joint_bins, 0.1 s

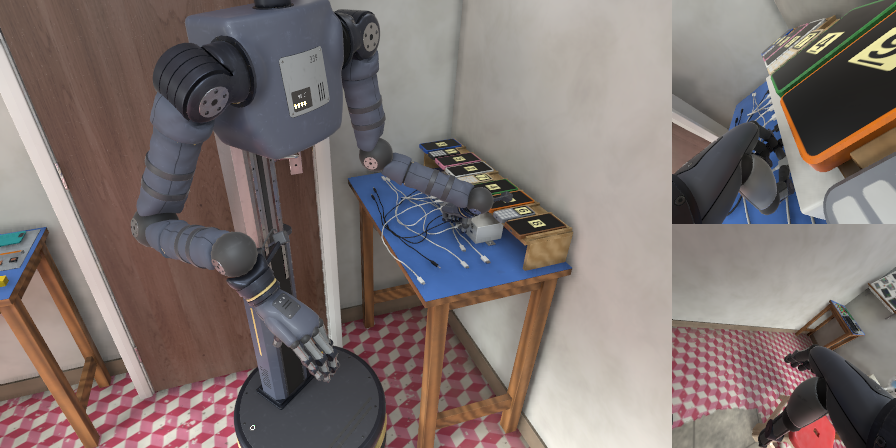R joints -28 13 17 131 29 -71 -14, 340 -301 209, 0 0 -100, 99 17 0, 96, tips 15 -12 123, 21 106 124, 4 106 125, -13 107 122, -28 104 102. L joints 0 11 15 71 -27 -100 129, 271 480 20, -10 12 -99, 80 -58 -15, 2, tips 17 -35 106, 18 -58 109, 6 -45 62, -10 -42 56, -22 -42 51. Torso joints 927. Base. Camera 752 -673 830, -55 64 -54, 78 62 -5

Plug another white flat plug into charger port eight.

128 128 128 128 128 128 128 255 128 128 128 128 128 128 128 128 128 128 128 128 128 128 128 130 129 129 125 128 128 129 1 128 128 128 128 128 128 128 128 128 128 128 128 128 128 128 128 128 128 128
